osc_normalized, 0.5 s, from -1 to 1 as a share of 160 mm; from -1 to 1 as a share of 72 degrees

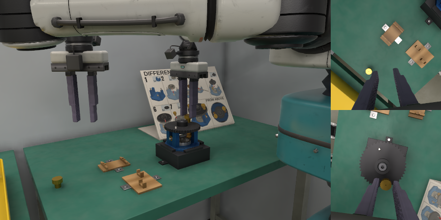R 519 22 145, -1 -1 -100, 99 11 -1, 32. L 511 360 183, 0 0 -100, -59 -80 0, 34. Base. Camera -154 526 351, 83 -51 -23, -53 -85 -1

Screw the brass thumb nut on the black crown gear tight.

[0.002, 0.001, -0.004, 0.005, 0.007, 0.814, 0.50, 0.000, 0.000, 0.000, 0.000, 0.000, 0.000, 0.46, 0.000, 0.000, 0.000]
